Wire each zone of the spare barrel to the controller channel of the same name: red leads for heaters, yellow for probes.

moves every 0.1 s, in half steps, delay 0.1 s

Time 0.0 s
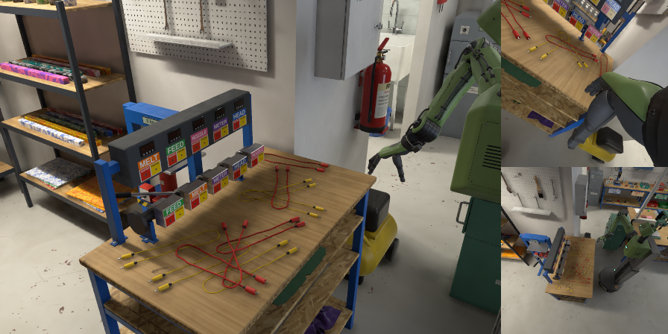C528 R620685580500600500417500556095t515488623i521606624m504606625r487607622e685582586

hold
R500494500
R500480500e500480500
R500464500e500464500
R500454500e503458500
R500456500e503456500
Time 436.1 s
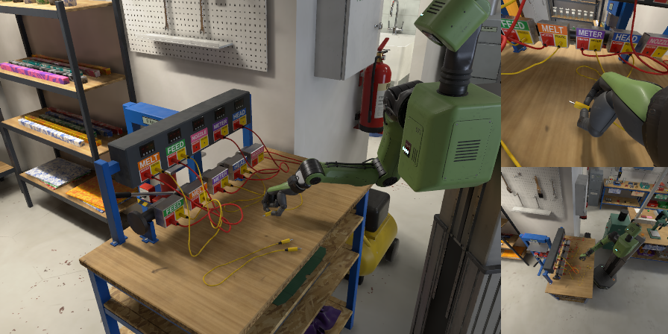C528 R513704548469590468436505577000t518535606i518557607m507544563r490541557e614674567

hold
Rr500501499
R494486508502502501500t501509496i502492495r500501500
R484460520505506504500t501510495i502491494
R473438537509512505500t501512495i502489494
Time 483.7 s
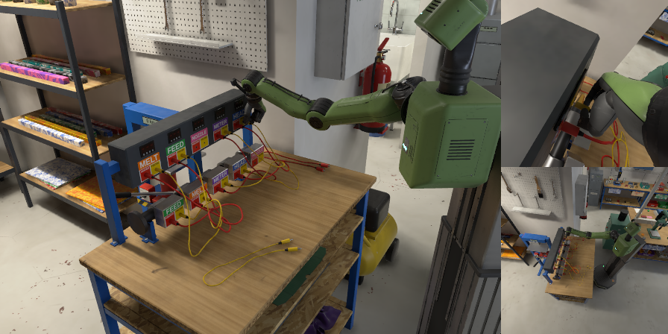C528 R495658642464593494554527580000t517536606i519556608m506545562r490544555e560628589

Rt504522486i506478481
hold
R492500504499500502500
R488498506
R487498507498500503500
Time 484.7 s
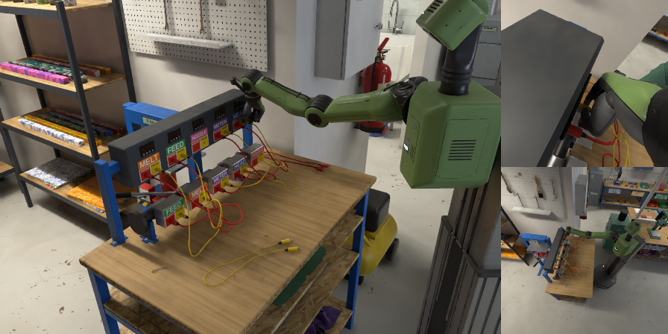C528 R493658643462592491553530579000t516536606i518556608m506545562r490544555e559625589

hold
hold
R495500503503500500500t503512493i503487492
R500500500504500498500t501500500i500499500
R500502500t500498500i500501500
R501498498t500497500i500503500
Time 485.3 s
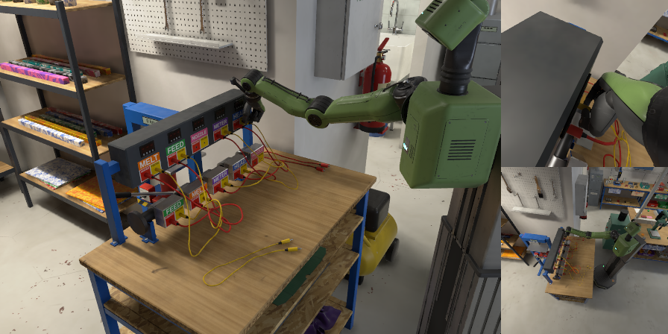C528 R493658643462592493554528579000t516536606i518557609m506545562r490544555e559627589

R514482495502500497500t500496500i500503499
R531464493505500494500t500492501i499509499m500499503r500499502
R549458490510502490500t501493500i499509499m500499507r500497506
R562464492517502491500t501495500m500499508r500497506
R570474521529504495500m500500506r500498507
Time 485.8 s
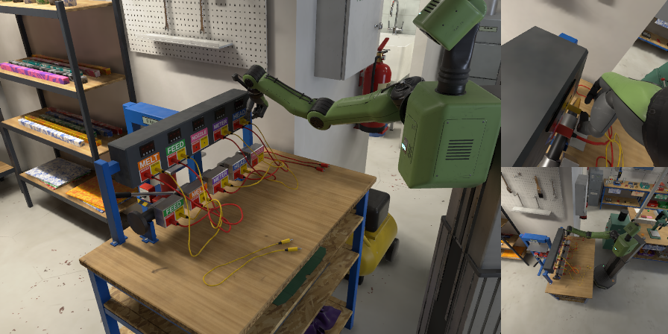C528 R499652642466594497555523580012t516528607i517566608m506544566r490542558e563629591

R570484557540502498500m500500505r500499505
R561502568546494500500
R549520561548486500500i500499500r500500502
R536538546545478497500m500500501
R530550533539470495500
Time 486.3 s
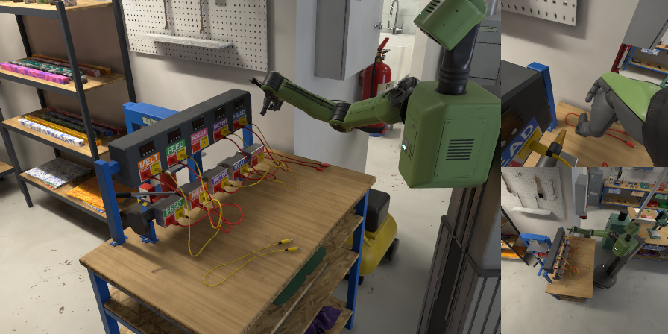C528 R515650656467590529553492585015t517526606i517569608m506543573r490540565e585637602

R526562523535464491500
R526570515529460489500
R528578507521456489500
R527582501514452488500
R525584494505452491500
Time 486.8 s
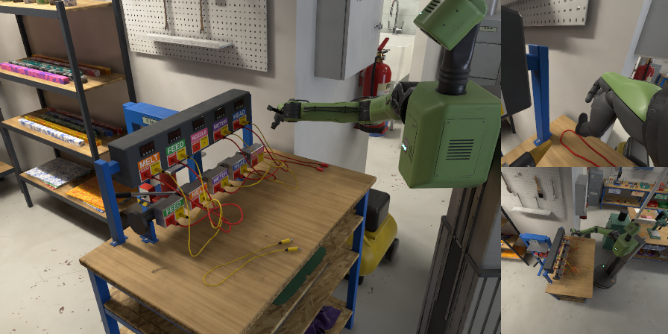C528 R523666662460581543521463590014t517526606i517568608m506543574r490540566e611634609

R520582490496454492500
R514576485488456496500
R510566485480460500500
R508556483475464503500
R508544481472466506500
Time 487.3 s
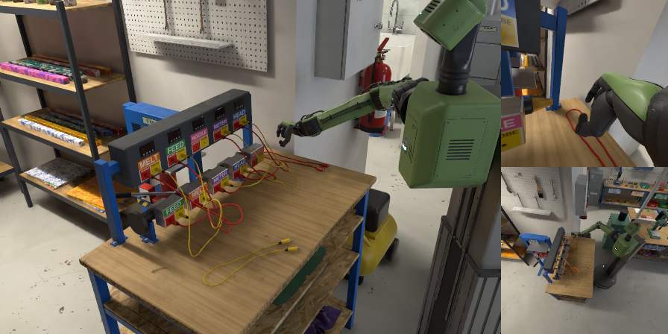C528 R527686659450584520481467593014t517526606i517568608m506543574r490540566e621622614

R508532481469468507500
R508524481470470509500
R509518479470472509500
R513512477471470511500
R517504478473468512500
